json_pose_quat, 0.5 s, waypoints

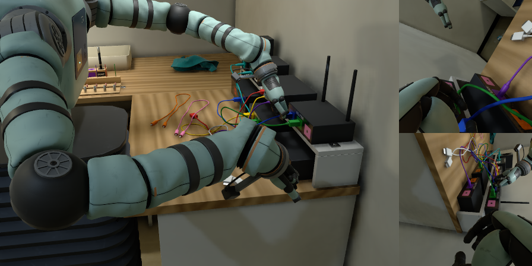R 513 -331 120, 59 -16 -79, 25 97 0, 8, tips 14 25 91, 15 54 92, 5 37 63. L 598 17 127, 34 2 -94, -8 100 0, 10, tips 14 -23 91, 15 -54 92, 5 -37 62. Base. Camera 252 -894 531, 12 90 -43, 99 -14 -2
{"right": {"position": [0.513, -0.331, 0.120], "rotation": [0.322, 0.122, 0.938, -0.041], "gripper": 0.008, "thumb": [0.014, 0.025, 0.091], "index": [0.015, 0.054, 0.092], "middle": [0.005, 0.037, 0.063]}, "left": {"position": [0.598, 0.017, 0.127], "rotation": [0.174, -0.039, 0.984, 0.005], "gripper": 0.010, "thumb": [0.014, -0.023, 0.091], "index": [0.015, -0.054, 0.092], "middle": [0.005, -0.037, 0.062]}, "base": [0.000, 0.000, 0.000]}

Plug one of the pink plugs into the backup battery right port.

{"right": {"position": [0.512, -0.331, 0.120], "thumb": [0.014, 0.024, 0.091], "index": [0.015, 0.054, 0.091], "middle": [0.005, 0.036, 0.062]}, "left": {"position": [0.507, 0.059, 0.142], "rotation": [0.166, 0.127, 0.977, -0.028], "gripper": 0.008, "thumb": [0.014, -0.025, 0.091], "index": [0.014, -0.054, 0.092], "middle": [0.005, -0.037, 0.063]}}
